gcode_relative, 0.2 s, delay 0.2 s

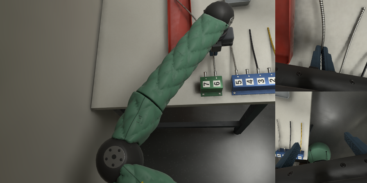R 851 -253 1078, 0 0 -100, 0 -100 0, 110. L 844 105 860, 0 0 -100, -37 -93 0, 5. Camera 443 361 1672, 42 8 -91, -33 -92 -23

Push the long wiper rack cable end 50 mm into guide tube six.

T2 G91 G1 X-14.0 Y5.4 Z-0.6 A0.0 B0.0 C0.0 S0.0
